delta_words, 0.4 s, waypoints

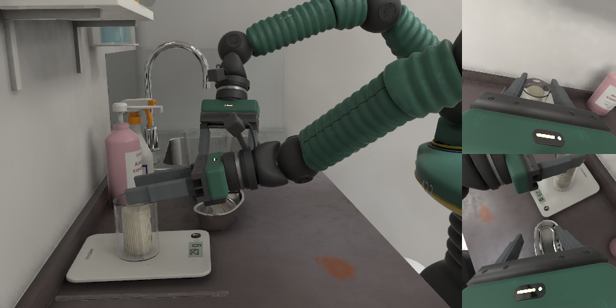R -13 250 864, -8 89 -45, -98 0 18, 80. L -152 230 712, -98 18 1, 1 0 100, 58. Camera 359, 0 24 97, 100 1 0

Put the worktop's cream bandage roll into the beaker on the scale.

R right 0 L right 6 up 8 tipaway 0
